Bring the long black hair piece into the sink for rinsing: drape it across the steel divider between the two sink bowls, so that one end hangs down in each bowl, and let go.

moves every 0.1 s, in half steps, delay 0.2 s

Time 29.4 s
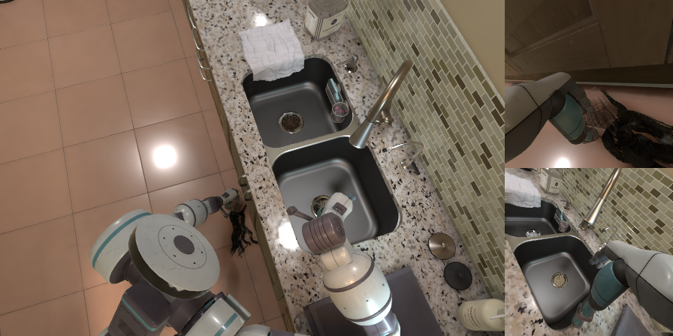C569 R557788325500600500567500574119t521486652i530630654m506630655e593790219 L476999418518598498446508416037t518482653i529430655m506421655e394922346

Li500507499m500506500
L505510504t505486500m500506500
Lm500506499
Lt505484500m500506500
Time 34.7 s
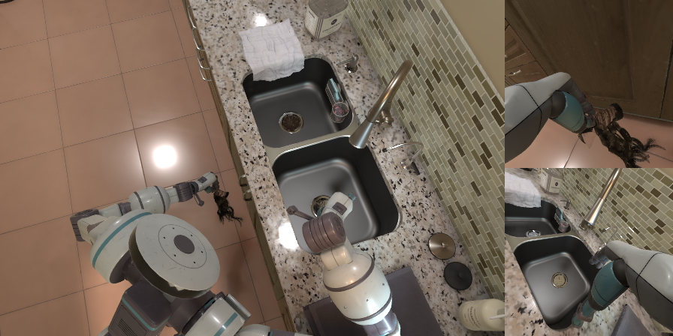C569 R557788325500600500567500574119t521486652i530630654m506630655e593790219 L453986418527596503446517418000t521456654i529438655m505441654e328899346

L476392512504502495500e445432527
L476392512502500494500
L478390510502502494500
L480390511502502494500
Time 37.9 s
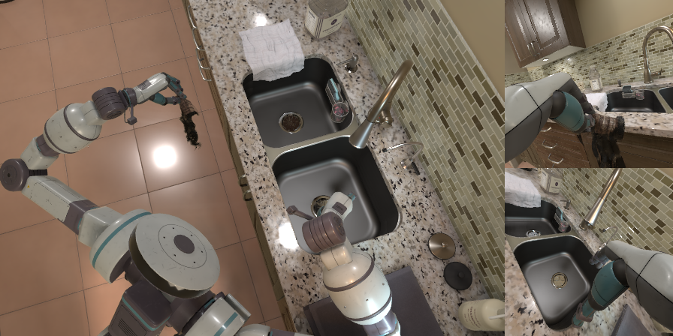C569 R557788325500600500567500574119t521486652i530630654m506630655e593790219 L436794437560579515448552432000t521456654i529438655m505441654e297824374

L495390511503502493500
L495390511503502493500
L497388512505502493500
L498388510505502493500
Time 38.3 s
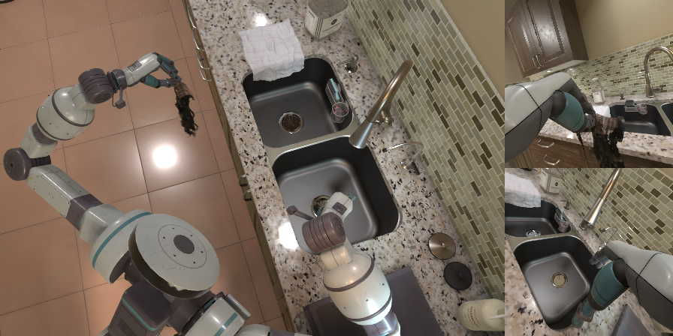C569 R557788325500600500567500574119t521486652i530630654m506630655e593790219 L435770439564575516449556435000t521456654i529438655m505441654e302817382

L504390506503502493500
L512392503503502493500
L528396494505502493500
L546402484505502493500
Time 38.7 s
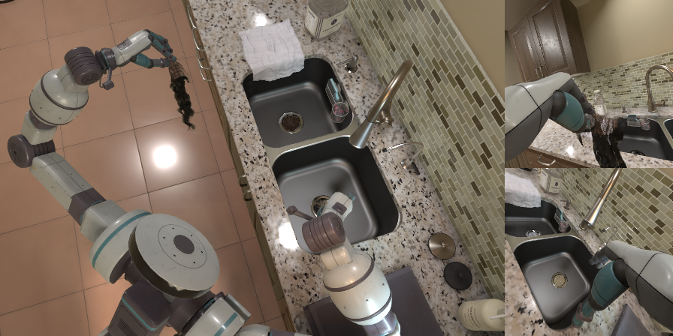C569 R557788325500600500567500574119t521486652i530630654m506630655e593790219 L435746441568572516451560437000t521456654i529438655m505441654e309807391

L565418473505502493500
L580434464e552440537
L591456458502500496500e555446536
L597476454
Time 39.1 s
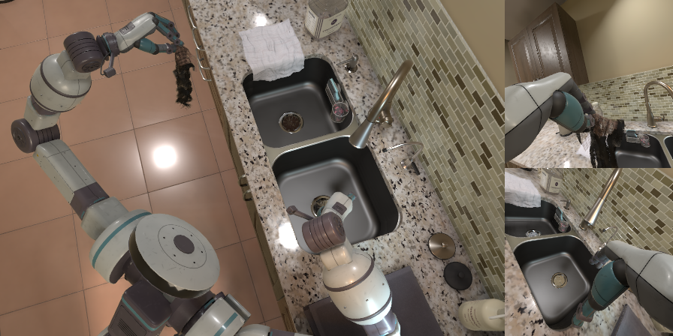C569 R557788325500600500567500574119t521486652i530630654m506630655e593790219 L446726437571569517452564440000t521456654i529438655m505441654e318793399

L599488450
L600494446
L600500446e557452524
L601502449e562452523
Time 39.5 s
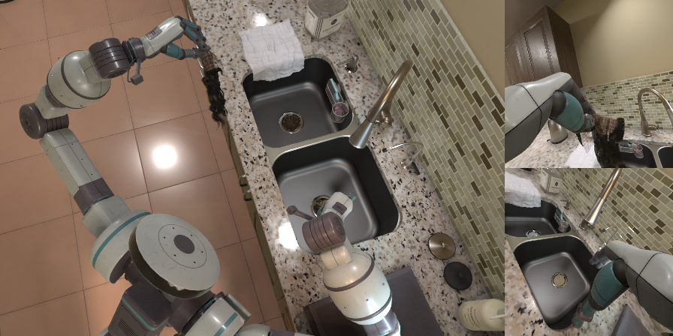C569 R557788325500600500567500574119t521486652i530630654m506630655e593790219 L467721427571568517453564440000t521456654i529438655m505441654e329781406

L601502451e565450521
L600500446501502498500e570448518
L600500446e574448515
L599500448e580446511
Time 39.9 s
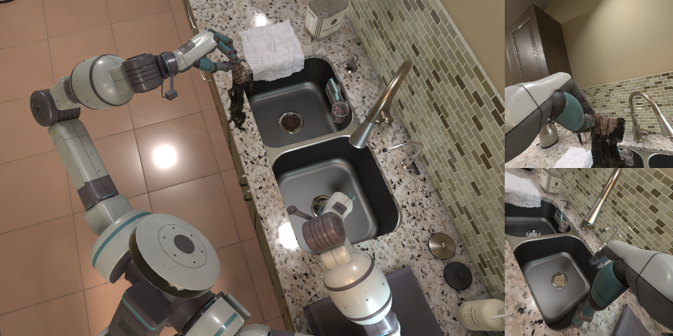C569 R557788325500600500567500574119t521486652i530630654m506630655e593790219 L488721416571568517453565440000t521456654i529438655m505441654e343770411

L599502448e583446509
L601500449e588448506
L599500448e590450503
L599500448e591452499
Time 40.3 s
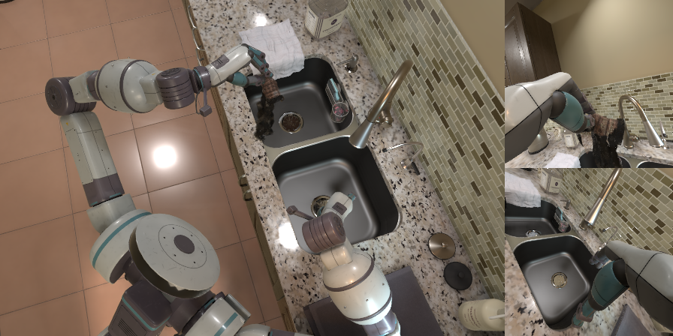C569 R557788325500600500567500574119t521486652i530630654m506630655e593790219 L510721405572568517453565440000t521456654i529438655m505441654e360758414

L594500450e591456495
L591502453e588460491
L582500458e580466490
L573498461e570470488
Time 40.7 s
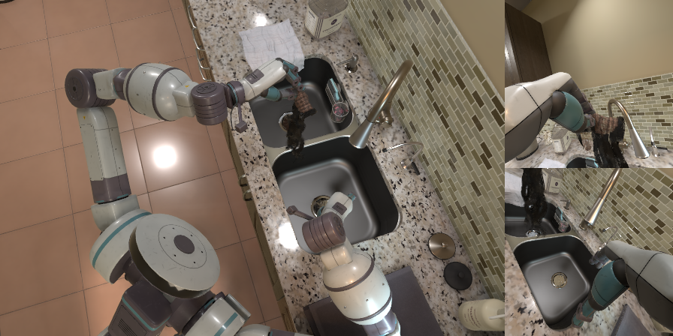C569 R557788325500600500567500574119t521486652i530630654m506630655e593790219 L531721395571568517453565440000t521456654i529438655m505441654e379748413

L561500467e563478489
L553500472e555482488
L543500479e543486490
L534500481e534488490
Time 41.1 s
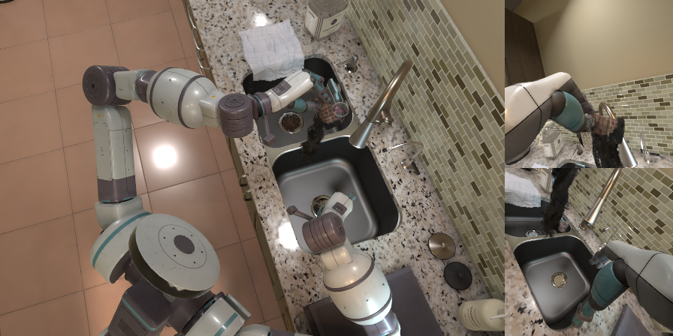C569 R557788325500600500567500574119t521486652i530630654m506630655e593790219 L546721387572568517453565440000t521456654i529438655m505441654e395741411

L522500488e522492494
L515500491e517496496
hold
L503500499
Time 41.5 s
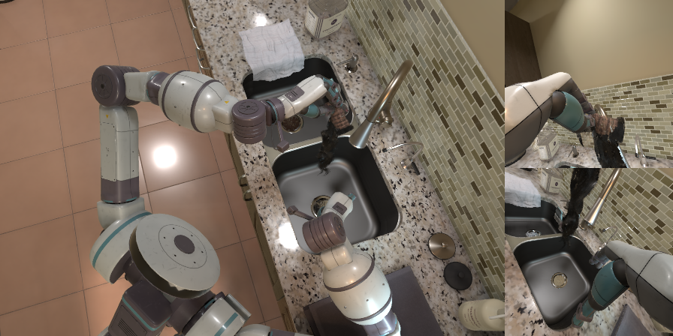C569 R557788325500600500567500574119t521486652i530630654m506630655e593790219 L553721383572568517453565440000t521456654i529438655m505441654e403738409

hold
hold
hold
hold
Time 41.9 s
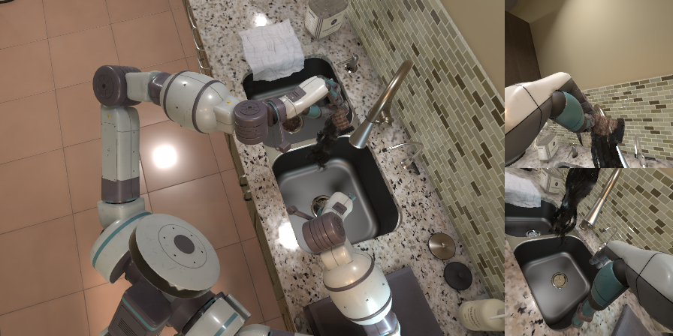C569 R557788325500600500567500574119t521486652i530630654m506630655e593790219 L554721383572567517453565440000t521456654i529438655m505441654e404738409

hold
hold
hold
hold
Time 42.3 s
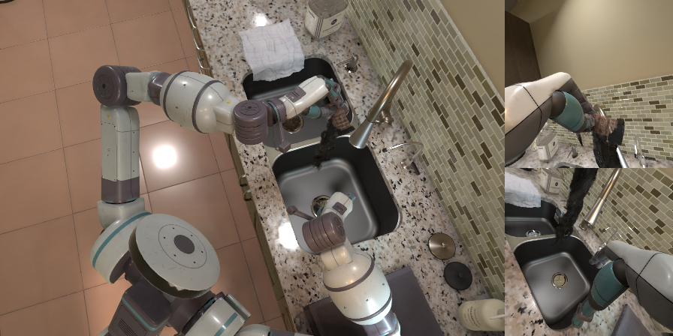C569 R557788325500600500567500574119t521486652i530630654m506630655e593790219 L554721383572567517453565440000t521456654i529438655m505441654e404738409

hold
L499514502499500502500
L501530503498500506500
L502554505499502508500
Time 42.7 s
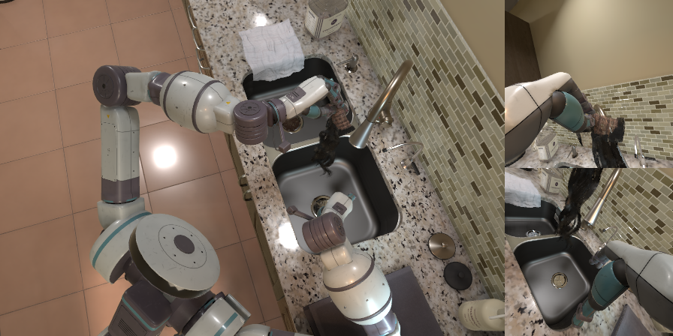C569 R557788325500600500567500574119t521486652i530630654m506630655e593790219 L553721383572567517453565440000t521456654i529438655m505441654e404738409

L501574507497504512500e497526518
L500594511496504516500e497534523
L500606511495504517500e500534522
L502610510495504517500e500534522
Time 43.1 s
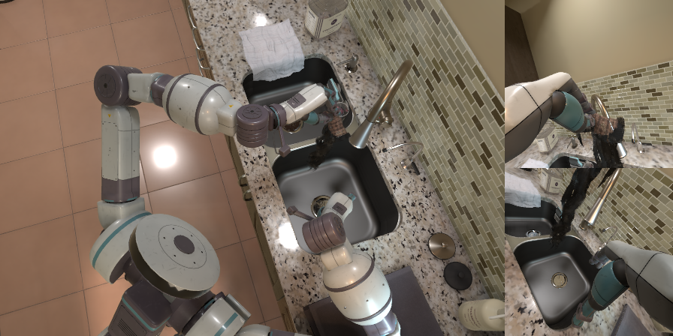C569 R557788325500600500567500574119t521486652i530630654m506630655e593790219 L554735384567573515447561440000t521456654i529438655m505441654e404741411

L502610510497506518500e500534520
L502610510497506518500e503534519
L501610513495504517500e503534519
L499606517497504518500e502530516
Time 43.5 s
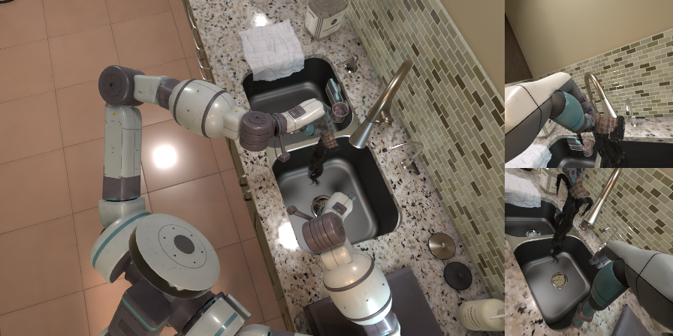C569 R557788325500600500567500574119t521486652i530630654m506630655e593790219 L553759386558581510438551441000t521456654i529438655m505441654e404749415

L498606525498506521500e499534517
L495598539497508523500e496534516
L493590553498508525500e491532516
L489576567498510525500e493528512
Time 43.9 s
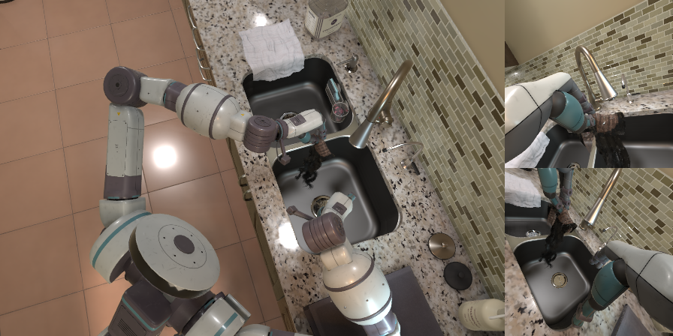C569 R557788325500600500567500574119t521486652i530630654m506630655e593790219 L553783390546589506429541442000t521456654i529438655m505441654e404756419

L487566573500510526500e489524511
L486558581502512527500e492522510
L487554583503512525500e494520508
L485552583502510522500e499522508
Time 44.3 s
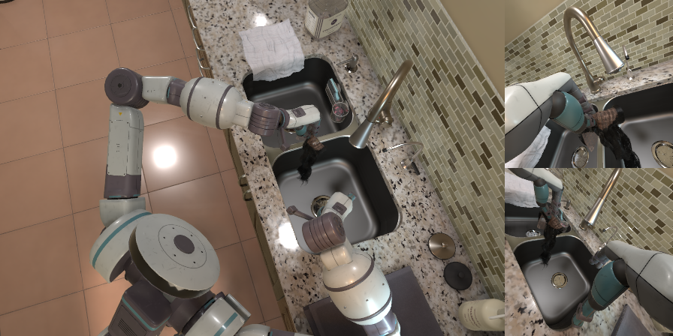C569 R557788325500600500567500574119t521486652i530630654m506630655e593790219 L550799405528596503419526448000t521456654i529438655m505441654e402762422

L485558578502508522500
L488562571502506516500
L490568561502504512500
L490576550e493536512
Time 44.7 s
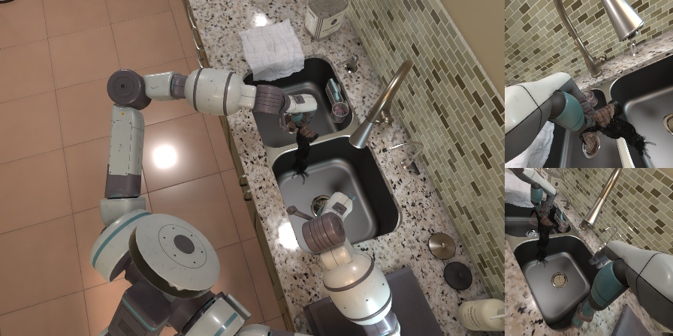C569 R557788325500600500567500574119t521486652i530630654m506630655e593790219 L546811422512599503412512454000t521456654i529438655m505441654e402767424

L493578543e490542513
L495582533500500500500e493542512
L496580524e494538510
L498576514e499532508
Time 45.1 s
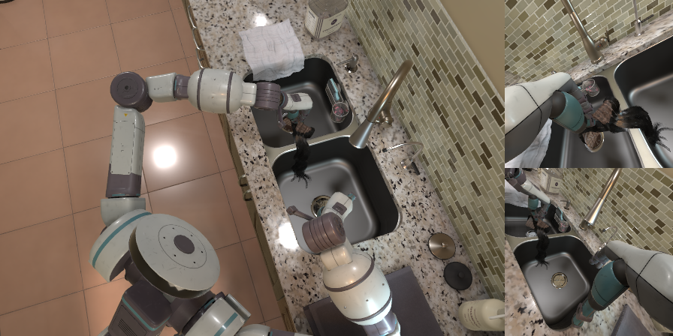C569 R557788325500600500567500574119t521486652i530630654m506630655e593790219 L544828432508600503411509455000t521456654i529438655m505441654e401774426

L500576506e501530507
L503574503e503532508
L504574502e506536507
L504572502
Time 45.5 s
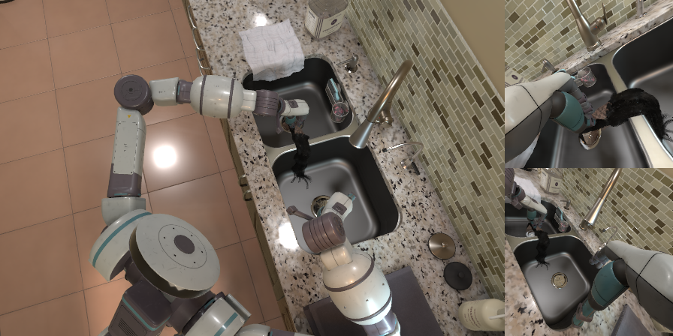C569 R557788325500600500567500574119t521486652i530630654m506630655e593790220 L543844435508600503411509455000t521456654i529438655m505441654e401782428

L503570499
L502556501
L502536501
L500518500
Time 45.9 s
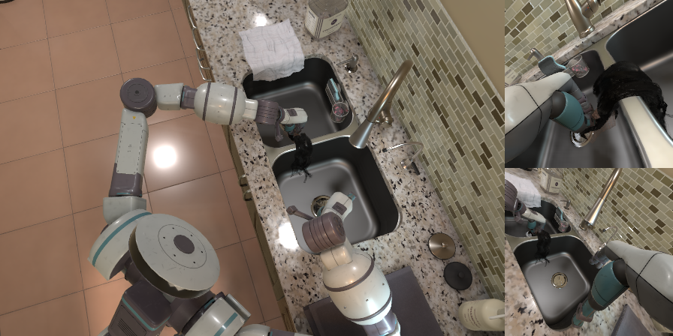C569 R557788325500600500567500574119t521486652i530630654m506630655e593790219 L544859435508600503411508455000t521456654i529438655m505441654e403788429

hold
hold
hold
hold
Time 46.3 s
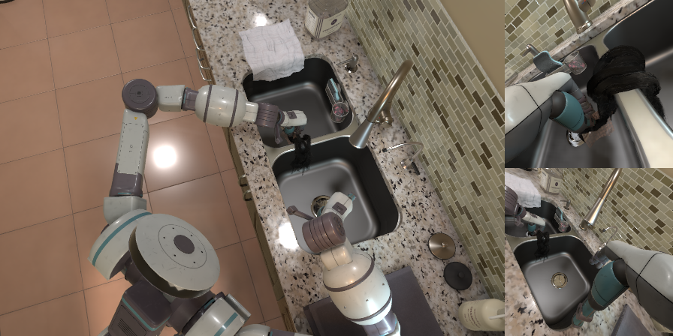C569 R557788325500600500567500574119t521486652i530630654m506630655e593790219 L544863435508600503411509455000t521456654i529438655m505441654e403790430

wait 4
Li499523489m502508495
Lt503479492i500509496m501497499
Lt500510500i501481502m500474503
Lt499536501i500460501m499461502
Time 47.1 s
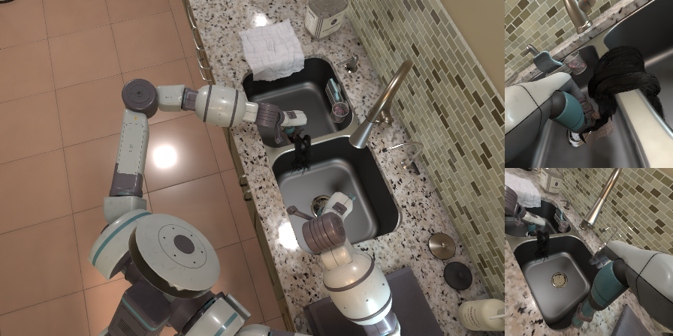C569 R557788325500600500567500574119t521486652i530630654m506630655e593790219 L544863435508600503411509455000t521455654i529438655m506441654e403790430

Lt501540500i499461499m500459500
Lt500530499i499476498m500475498
Lt500511498i500488498m500488498
Lm500496500
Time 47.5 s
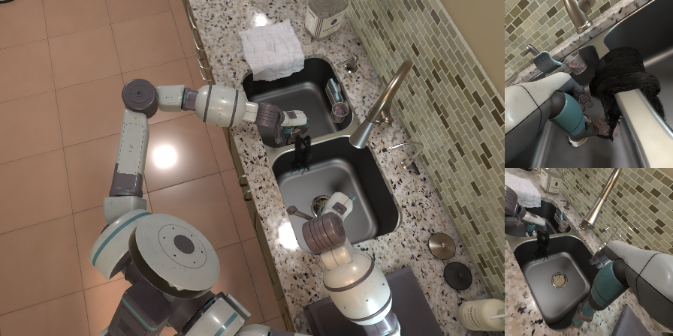C569 R557788325500600500567500574119t521486652i530630654m506630655e593790219 L544863435508600503411509455058t521482655i530403656m506404656e403790430

Lm500498500
hold
hold
hold
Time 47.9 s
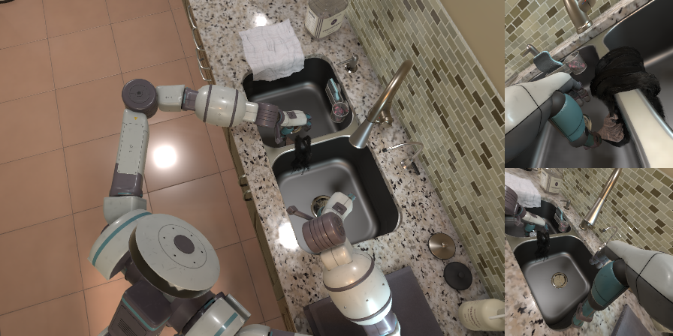C569 R557788325500600500567500574119t521486652i530630654m506630655e593790219 L544863435508600503411509455081t521493653i530392654m506391654e403790430

Lt500499501
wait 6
L498492506
L495482511
L492462520
L487446525e479482498
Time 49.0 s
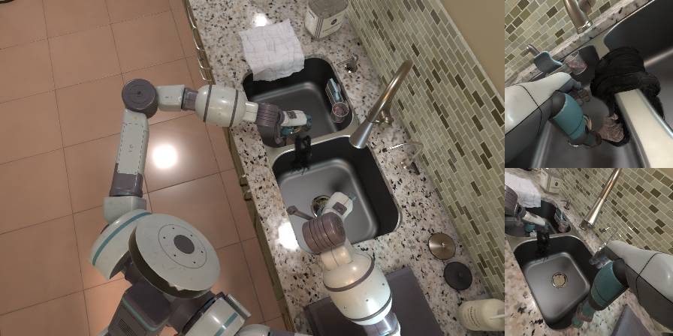C569 R557788325500600500567500574119t521486652i530630654m506630655e593790219 L544862436508600503411509455080t521492654i530392654m506391654e403790430

L481426529e477478497
L475414529e470470494
L470404524e466464493
L468404519e466468493
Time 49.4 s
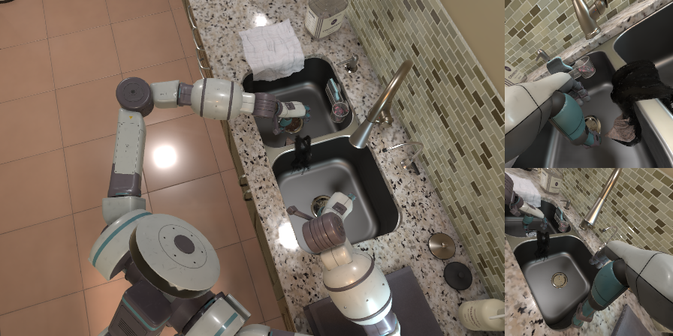C569 R557788325500600500567500574119t521486652i530630654m506630655e593790219 L541851441508600503411509455080t521492654i530392654m506391654e399786429

L468404519e471470492
L466406519e469472491
L467408517e473472491
L469406517e476470490
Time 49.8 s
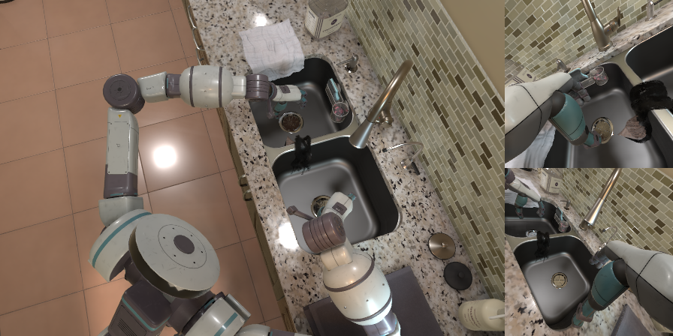C569 R557788325500600500567500574119t521486652i530630654m506630655e593790219 L535831445509600503411509455080t521492654i530392654m506391654e392779427

L472414516e482472490
L476430512e488480493
L483450510
L489470506
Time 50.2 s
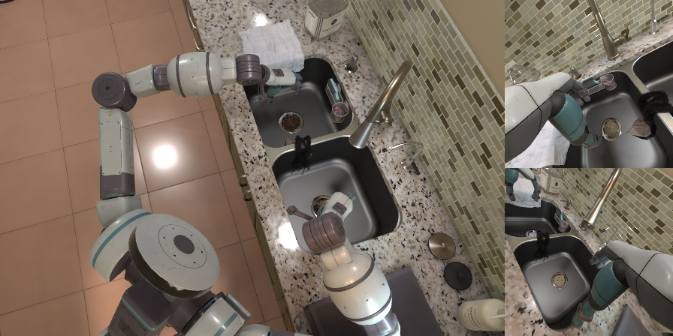C569 R557788325500600500567500574119t521486652i530630654m506630655e593790219 L528811449509600503411509455081t521492654i530392654m506391654e387773425

L494484504
hold
hold
hold
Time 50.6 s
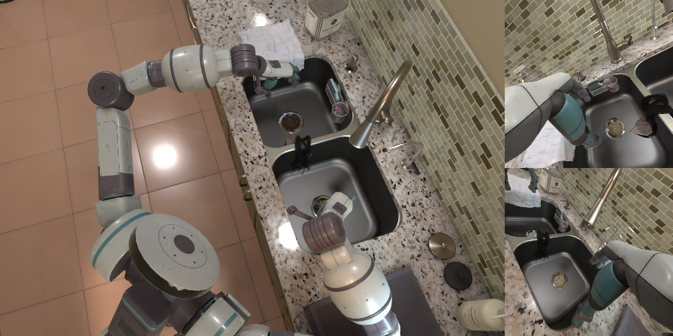C569 R557788325500600500567500574119t521486652i530630654m506630655e593790219 L525803450509600503411509455081t521492654i530392654m506391654e385771425

hold
hold
hold
hold
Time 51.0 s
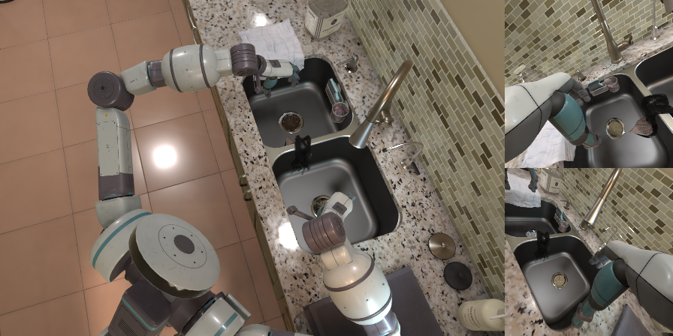C569 R557788325500600500567500574119t521486652i530630654m506630655e593790219 L525803450508600503411509455081t521492654i530392654m506391654e385771425

hold
hold
hold
hold
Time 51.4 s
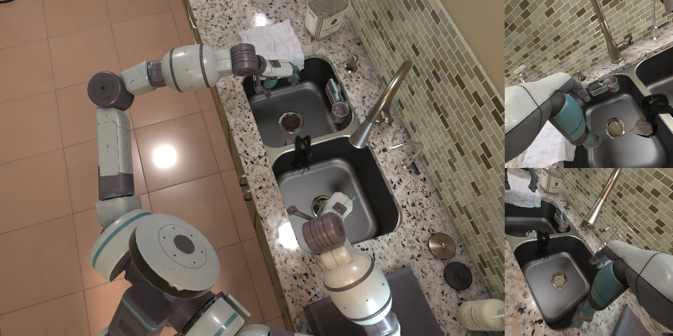C569 R557788325500600500567500574119t521486652i530630654m506630655e593790219 L525803450508600503411509455081t521492654i530392654m506391654e385771425

done
